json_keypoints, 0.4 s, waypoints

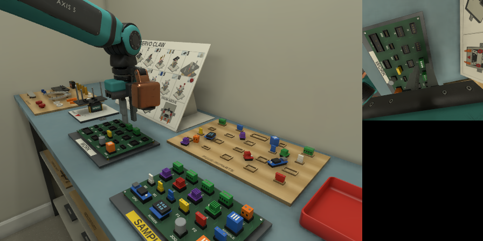R 659 84 61, 0 0 -100, 97 -25 0, 18. Camera 216 -405 313, 77 52 -38, 56 -83 0
{"arm": {"points": [659.3, 84.0, 180.6, 641.0, 88.8, 60.6, 677.5, 79.3, 60.6]}}

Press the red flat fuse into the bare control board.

{"arm": {"points": [659.5, -77.3, 200.0, 641.2, -72.8, 80.0, 677.8, -81.7, 80.0]}}
